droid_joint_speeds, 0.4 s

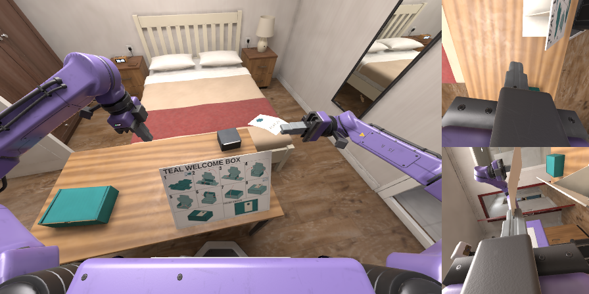R joints 95 76 76 100 27 -85 16, 467 -207 375, -9 100 0, 0 0 -100, 0. L joints 99 65 103 113 -30 -126 6, 448 242 357, 3 -14 -99, -100 0 -4, 0. Torso joints 788. Base. Head 0 52. Camera 126 0 717, 62 0 -79, 0 -100 0

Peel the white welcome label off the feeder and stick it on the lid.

[0.00, 0.00, 0.00, 0.00, 0.00, 0.00, 0.00, 1.00, 0.00, 0.00, 0.00, 0.00, 0.00, 0.00, 0.00, 1.00, 0.000, 0.000, 0.000, 0.011, 0.00, 0.00]
